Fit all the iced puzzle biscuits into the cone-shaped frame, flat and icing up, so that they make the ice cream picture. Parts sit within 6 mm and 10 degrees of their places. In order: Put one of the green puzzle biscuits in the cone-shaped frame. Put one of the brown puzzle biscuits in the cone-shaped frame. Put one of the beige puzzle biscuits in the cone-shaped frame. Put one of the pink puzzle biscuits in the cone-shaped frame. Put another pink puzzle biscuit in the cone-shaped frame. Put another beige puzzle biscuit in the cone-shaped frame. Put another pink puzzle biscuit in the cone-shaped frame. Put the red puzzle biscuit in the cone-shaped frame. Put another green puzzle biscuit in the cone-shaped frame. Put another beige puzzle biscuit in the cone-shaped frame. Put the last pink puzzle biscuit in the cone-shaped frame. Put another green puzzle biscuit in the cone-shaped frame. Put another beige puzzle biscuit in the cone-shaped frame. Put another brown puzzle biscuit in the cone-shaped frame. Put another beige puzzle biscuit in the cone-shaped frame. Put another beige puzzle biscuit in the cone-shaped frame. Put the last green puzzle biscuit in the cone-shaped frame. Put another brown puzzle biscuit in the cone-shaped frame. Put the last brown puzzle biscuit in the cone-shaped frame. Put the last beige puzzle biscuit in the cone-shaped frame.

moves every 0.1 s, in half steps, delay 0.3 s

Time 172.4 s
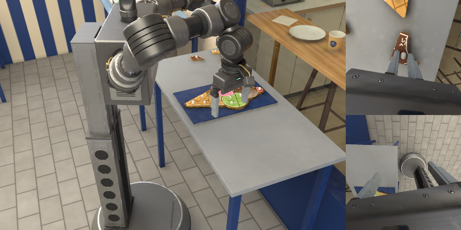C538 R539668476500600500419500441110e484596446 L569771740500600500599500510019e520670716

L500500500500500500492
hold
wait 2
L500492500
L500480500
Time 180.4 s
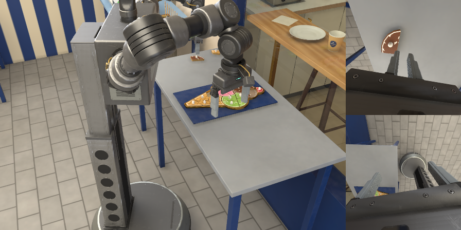C538 R538668476500600500419500441110e484596446 L525758740500600500514500401019e470663735

L494500510
hold
hold
hold
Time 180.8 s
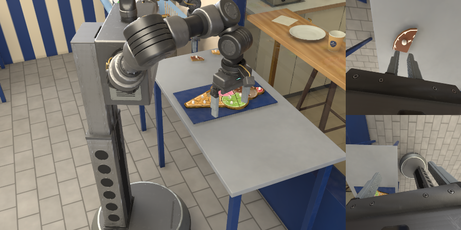C538 R538668476500600500419500441110e484596446 L522759745501600500522500402019e468663735

L504510500
L510520502
L516532504500500502500
L520540504
L518542504
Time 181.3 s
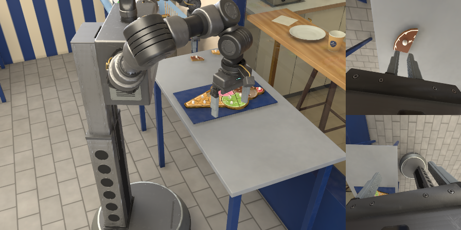C538 R538668476500600500419500441110e484596446 L523760745500600500522500402019e470663735

L512538502
L506528500
L500518500
hold
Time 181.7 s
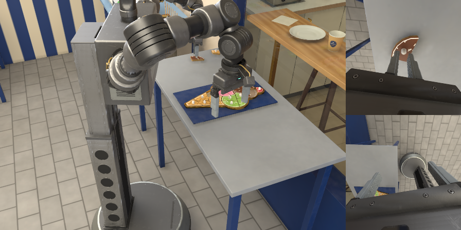C538 R539668476500600500419500441110e484596446 L526768746499600500522500402019e478663734

L500502500
hold
hold
L500500500500500500492
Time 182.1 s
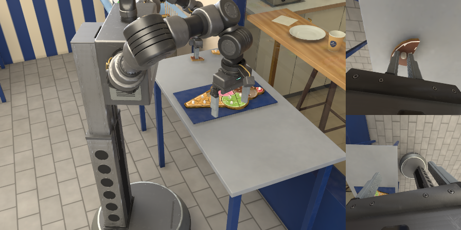C538 R539668476500600500419500441110e484596446 L526771746500600500522500402019e479664734

hold
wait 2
L500492500
L500480500
L504464496
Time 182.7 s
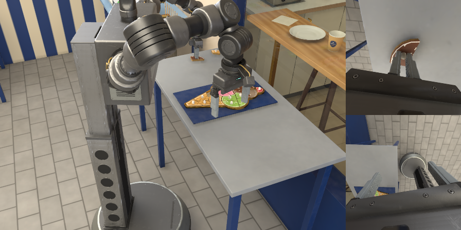C538 R538668476500600500419500441110e484596446 L526771746500600500522500402012e479664734

L506454490500504500500
L514452478500510500500
L526458462500518500500
L541468443500526500500
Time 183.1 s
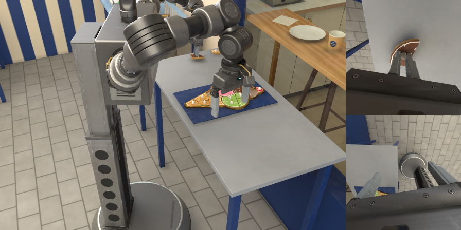C538 R539668476500600500419500441110e484596446 L527765745500600500521500402012e476663735

L555480425500534500500
L565490409500542500500
L569496399500544500500
L573498393500546500500
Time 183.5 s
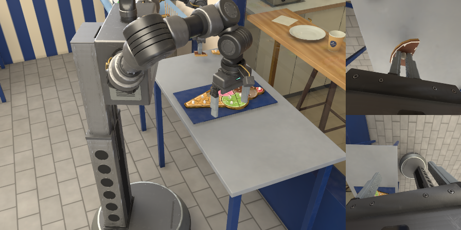C538 R538668476500600500419500441110e484596446 L534758735500600500505500400012e480662734

L575498391500546500500
L577500391500548500500
L577500391500548500500e603492455
L575500393500546500500
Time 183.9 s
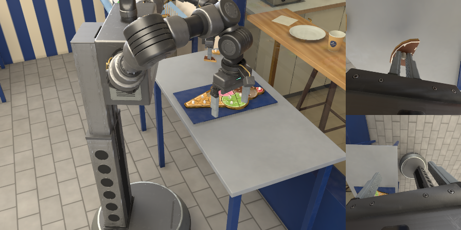C538 R538668476500600500419500441110e484596446 L548758715500600500475500403012e495661730

L575498393498546500500
L575500391498546500500
L575498393500546500500
L573500393500546500500
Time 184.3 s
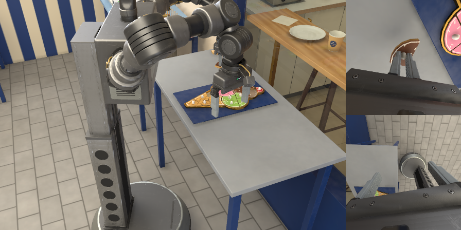C538 R539668476500600500419500441110e484596445 L562758694500600500446500416012e515660720

L573500393500546500500e589494413
L573500395500548500500
L571500399500546500500
L565504407500544498500
